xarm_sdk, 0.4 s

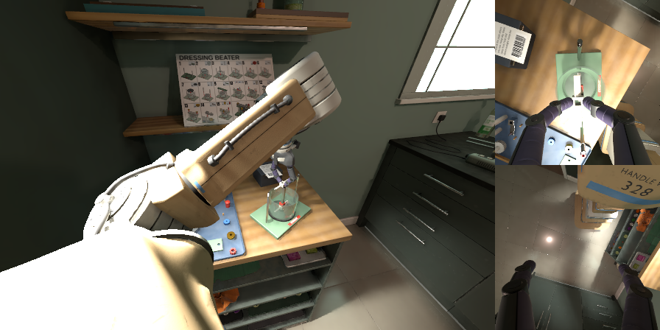R 256 -203 426, 0 0 -100, 0 100 0, 126, tips 0 -74 146, 0 74 147. L 443 489 168, 17 3 -98, 22 -98 1, 14, tips 0 16 146, 0 -14 147. Base. Head 61 31. Camera 63 80 568, 42 75 -52, 87 -49 0
right.set_servo_cartesian([255.6, -202.9, 426.2, -180.0, -0.1, 179.9])
right.set_gripper_position(850)
right.move_thumb(0.0, -74.4, 146.1)
right.move_index(0.0, 73.7, 146.7)
left.set_servo_cartesian([442.7, 488.9, 168.2, 179.7, -10.2, 12.8])
left.set_gripper_position(94)
left.move_thumb(0.0, 16.2, 145.9)
left.move_index(0.0, -14.3, 146.9)
base.move(0.0, 0.0, 0.0)
head.move(60.7, 31.1)

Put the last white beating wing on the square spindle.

right.set_servo_cartesian([255.4, -202.8, 426.2, -180.0, -0.1, 180.0])
right.move_index(0.0, 73.6, 146.8)
left.set_servo_cartesian([449.0, 484.2, 163.0, 179.1, -10.0, 12.7])
left.set_gripper_position(4)
left.move_thumb(0.0, 11.8, 144.4)
left.move_index(0.0, -7.7, 144.5)
base.move(0.1, -0.1, 0.0)
head.move(60.8, 30.9)
